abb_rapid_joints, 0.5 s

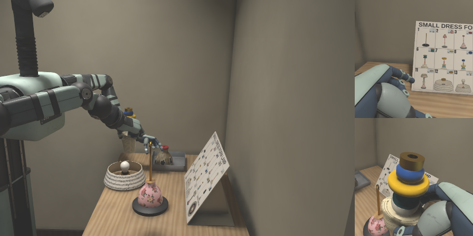R joints 102 55 91 116 46 -9 -32, 468 -70 1113, -24 55 -80, 91 41 0, 41, tips 13 10 105, 20 64 105, 5 62 105, -8 37 47. L joints 95 80 18 102 -42 7 -36, 447 387 872, 48 -64 -60, -83 -55 -7, 48, tips 13 2 105, 13 -80 106, 5 -36 63, -8 -34 55. Torso joints 787. Base. Camera 779 -995 1457, -15 95 -27, 99 16 3
T_ROB_R: MoveAbsJ [102.3,55.2,91.0,115.9,46.0,-8.8,-31.8], vmax, fine, tool0;
T_ROB_R: g_MoveTo 40.7;
T_ROB_R: Set_thumb [12.8,9.8,104.7];
T_ROB_R: Set_index [20.1,63.9,105.2];
T_ROB_R: Set_middle [4.9,62.4,105.4];
T_ROB_R: Set_ring [-8.5,36.6,47.1];
T_ROB_L: MoveAbsJ [95.0,80.3,18.0,101.7,-42.0,6.7,-35.5], vmax, fine, tool0;
T_ROB_L: g_MoveTo 47.5;
T_ROB_L: Set_thumb [12.9,1.9,104.8];
T_ROB_L: Set_index [12.8,-80.3,105.6];
T_ROB_L: Set_middle [5.4,-36.2,62.5];
T_ROB_L: Set_ring [-8.3,-34.1,55.2];
Set_torso [786.5];
Set_base [0.0,0.0,0.0];

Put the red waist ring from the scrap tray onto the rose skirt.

T_ROB_R: MoveAbsJ [102.4,55.2,91.1,115.9,46.1,-8.9,-31.7], vmax, fine, tool0;
T_ROB_R: g_MoveTo 25.8;
T_ROB_R: Set_thumb [15.0,28.8,101.7];
T_ROB_R: Set_index [19.3,53.9,103.3];
T_ROB_R: Set_middle [4.9,54.2,102.9];
T_ROB_L: MoveAbsJ [65.3,74.9,24.1,72.5,-68.3,11.2,-1.1], vmax, fine, tool0;
T_ROB_L: g_MoveTo 47.8;
T_ROB_L: Set_thumb [13.1,1.9,104.8];
T_ROB_L: Set_index [12.7,-80.4,105.5];
T_ROB_L: Set_middle [5.4,-36.2,62.6];
T_ROB_L: Set_ring [-8.9,-33.9,54.8];
